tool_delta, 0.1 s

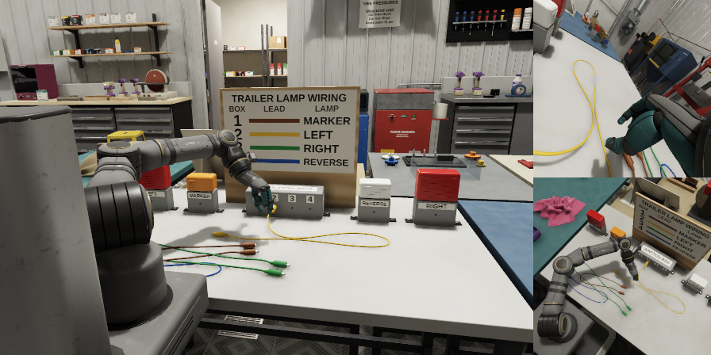R -15 382 975, 19 98 -2, 60 -13 -79, 16, tips 13 19 105, 13 60 105, 6 36 62. Base. Camera 463, -1 29 96, 100 3 0

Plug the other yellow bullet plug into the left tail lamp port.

R470494494504471531499t500500500i500500500m500500500 B500500500
